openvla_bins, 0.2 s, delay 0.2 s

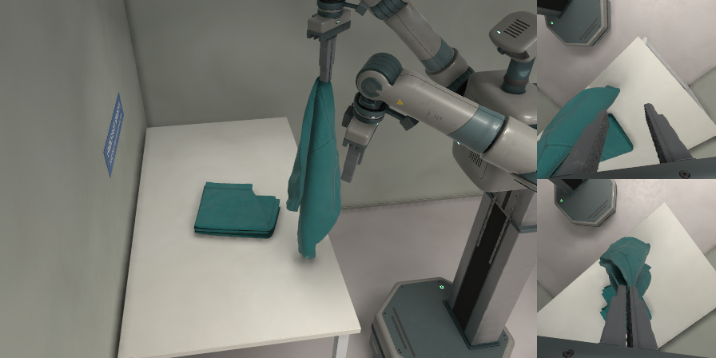R 155 -279 1258, 1 80 60, -65 46 -60, 3. L 192 -27 1070, -6 64 77, -45 67 -59, 52. Base. Camera 2007, -1 -80 -60

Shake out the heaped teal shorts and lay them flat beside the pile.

128 127 130 128 145 140 7 129 136 133 134 137 139 127 128 128 128
